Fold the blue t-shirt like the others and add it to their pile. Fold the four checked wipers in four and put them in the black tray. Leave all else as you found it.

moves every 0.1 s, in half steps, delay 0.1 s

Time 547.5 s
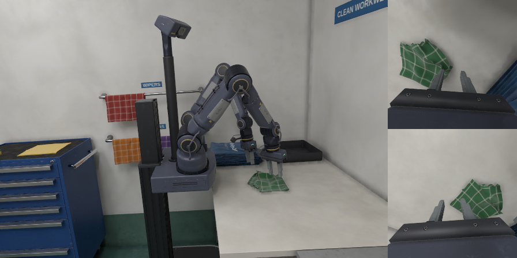C512 R588629542513599508430503572039e541513503 L572634602510599490472512595039e543505633

R474526521496468501500 L490498501495476505500
R476524519496468501500 L490500501495476505500
R476524519496466501500 L488500501497474503500
R476524519496466499500 L487500499497474503500
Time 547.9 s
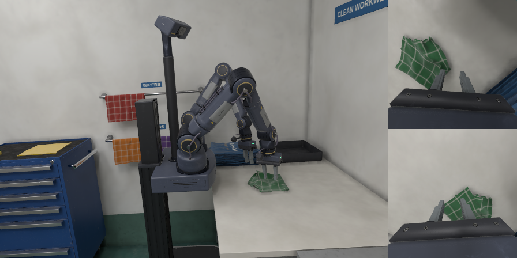C512 R583635546510599508415504552039e545515504 L570634602508599489454514588036e542505632

R477522516496468499500 L487500497495474505500
R477522516496468499500 L487500497495474505500
R477524516496468499500 L488502495497474505500
R477522516496468499500 L488502493497474503500
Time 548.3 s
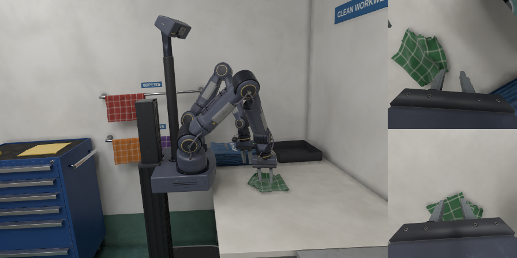C512 R578640549509599507405506530039e549518508 L567635601507599488437514577036e541505631

R477522514496466501500 L488504493495474503500
R481522513496470501500 L486504495495476503500
R486528508498480500500 L491502496497484503500
R493534504
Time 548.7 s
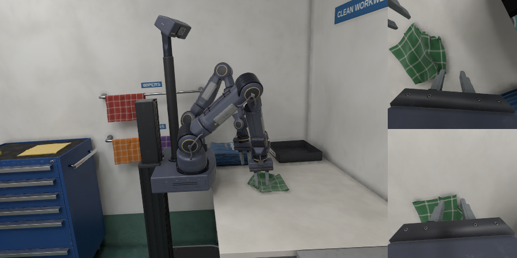C512 R575645552507600506401506510039e552520510 L565635600507599486426515565036e541505630

R498538500
R500538500
R500522500
R498504500
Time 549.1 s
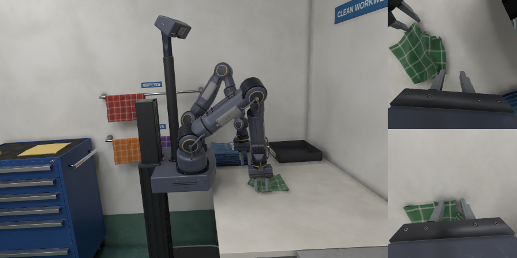C512 R575653552506600507401506509039e557525514 L566635600507599486425515565036e541505629

hold
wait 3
R498500500
R498502500
R498504500
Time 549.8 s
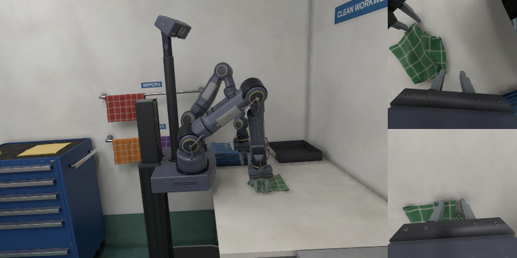C512 R574653552507600507401506509039e557525515 L565635600507599486425515565036e541505629

R498504500
R498504500
R500504502
R500504502
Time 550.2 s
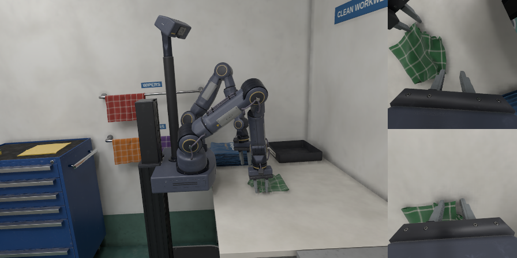C512 R575654552507600507401506509039e558526515 L565635600507599486425515565036e541505629

R498504500
R498504500
hold
R500504500500500498494 L498500500
hold
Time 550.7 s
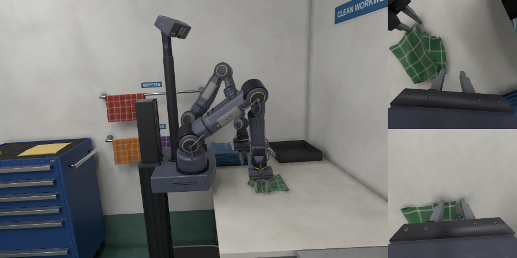C512 R575655552507600506401506509039e558526516 L565635600507599486425515565036e542505629

R504504499500500500488
R506502499
R508502500501500498495
R508502500
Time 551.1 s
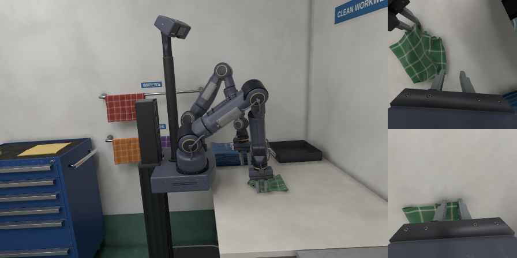C512 R576655552506600506401506509022e559527515 L565636600507599486425515565036e542505629

R506502499500500498494
R508502500
R504502499500500500494
R504502499
